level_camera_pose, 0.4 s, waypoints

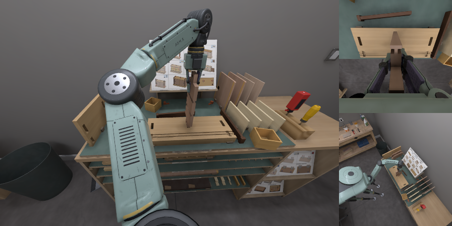R 105 232 498, 1 100 -5, 100 0 6, 16. Base. Camera 507, 0 60 80, 100 0 0
R526558374501600495600500506016 B500500500

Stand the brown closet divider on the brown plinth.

R526560374501600495600499506000
